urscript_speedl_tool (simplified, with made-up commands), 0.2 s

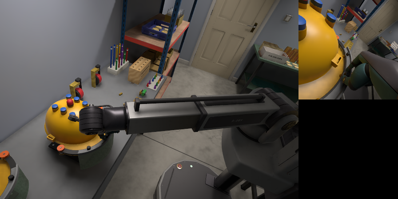R -75 595 427, -2 100 -3, 38 4 92, 0, tips 16 34 122, 16 65 123, 7 33 74, -8 29 67, -17 31 59. Base. Camera 782, 12 65 75, 98 -18 0

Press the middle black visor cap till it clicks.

speedl(in_tool([0.001, 0.000, -0.024, 0.00, 0.00, 0.00]), a=5)
rq_move(233)
set_thumb([-0.003, -0.017, -0.001])
set_index([0.000, 0.000, 0.000])
set_middle([0.000, 0.000, 0.019])
set_ring([0.000, 0.000, 0.020])
set_little([-0.001, -0.003, 0.023])
set_base([0.000, 0.000, 0.00])
